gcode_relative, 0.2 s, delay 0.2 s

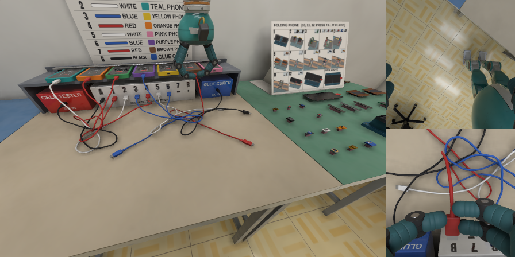R 439 -351 129, 2 -1 -100, 54 84 0, 7, tips 0 -12 129, 12 10 129, -12 15 131. L 346 331 490, 0 0 -100, 0 -100 0, 126, tips 0 75 145, 12 -74 147, -12 -74 147. Base. Head -46 39. Camera 168 -61 256, 54 -56 -63, -72 -70 0

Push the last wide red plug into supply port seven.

T1 G91 G1 X19.9 Y0.0 Z-17.6 A-0.2 B-0.1 C0.8 S0.1
